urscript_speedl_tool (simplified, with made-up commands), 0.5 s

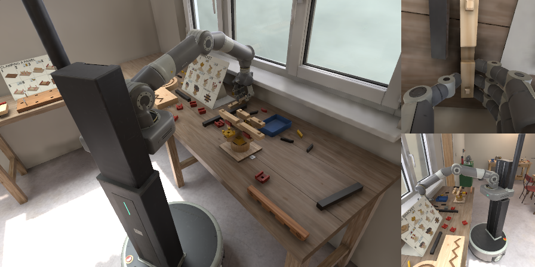R 198 716 1349, -3 100 3, -59 -4 80, 18, tips 0 -23 175, 30 18 178, 0 19 178, -30 20 177. Base. Camera 754, -7 58 81, 99 11 0

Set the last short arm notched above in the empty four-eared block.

speedl(in_tool([0.026, -0.018, -0.110, 0.00, -0.01, 0.09]), a=5)
rq_move(250)
set_thumb([0.000, 0.000, 0.000])
set_index([0.000, 0.000, 0.000])
set_middle([0.000, 0.000, 0.000])
set_ring([0.000, 0.000, 0.000])
set_base([0.000, 0.000, 0.000])
